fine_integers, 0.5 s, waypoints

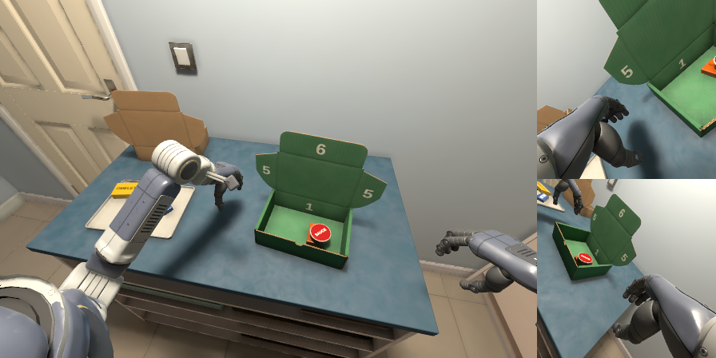R 380 -297 1027, 18 10 -98, 87 45 21, 49, tips 15 15 124, 21 79 125, 4 79 126, -12 79 122, -28 81 109. L 508 215 970, 0 0 -100, -97 24 0, 69, tips 15 -4 125, 21 -89 125, 4 -89 126, -12 -89 122, -27 -91 109. Base. Head 12 45. Camera 112 17 1464, 69 15 -71, 21 -98 0
37982,-29715,102693,15711,25850,2747,4850,1516,1524,12447,2139,7870,12520,417,7880,12559,-1203,7895,12198,-2775,8111,10919,50835,21455,96968,19343,-24738,31,6949,1488,-424,12456,2129,-8862,12547,405,-8883,12551,-1223,-8945,12192,-2715,-9083,10863,0,0,0,2105,7835

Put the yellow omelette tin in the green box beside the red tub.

37986,-29701,102699,15703,25848,2727,4879,1538,1522,12439,2136,7875,12517,420,7909,12517,-1199,7964,12150,-2790,8124,10918,52460,41633,95942,22284,-22168,-56,6978,1494,-433,12458,2132,-8844,12548,408,-8901,12553,-1220,-8963,12192,-2701,-9113,10840,4,1,0,2111,7829
